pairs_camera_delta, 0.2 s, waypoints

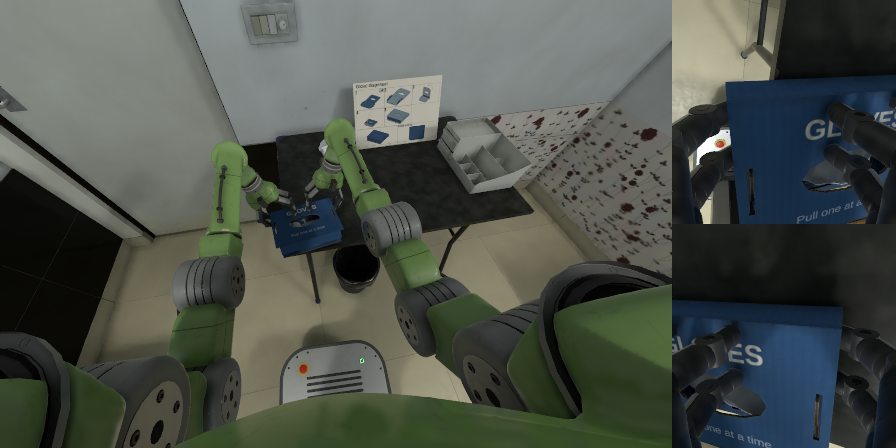R -52 -67 787, -25 68 69, 91 -6 40, 60, tips 19 -38 147, 18 37 147, -18 37 146, -18 -41 146. L -184 -29 761, 31 51 80, 89 -45 -6, 59, tips 18 38 146, 18 -37 147, -18 -37 146, -18 40 147. Base. Head -7 56. Camera 1408, 0 -56 -83

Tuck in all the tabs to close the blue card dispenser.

R: position x=-1 y=+2 z=+3 rotation rx=+0.9 ry=-0.3 rz=-0.4 grip=-15 thumb thumb_x=+0 thumb_y=+0 thumb_z=+0 index index_x=+0 index_y=-7 index_z=-1 middle middle_x=+0 middle_y=-5 middle_z=+0 ring ring_x=+0 ring_y=+9 ring_z=+0 | L: position x=+1 y=+0 z=+3 rotation rx=+0.9 ry=-0.8 rz=+0.5 grip=-15 thumb thumb_x=+0 thumb_y=+1 thumb_z=+0 index index_x=+0 index_y=+7 index_z=-1 middle middle_x=+0 middle_y=+5 middle_z=-1 ring ring_x=+0 ring_y=-8 ring_z=-1 | base forward=+0 left=+0 turn_left=+0.0 | head pan=+0.2 tilt=+0.0
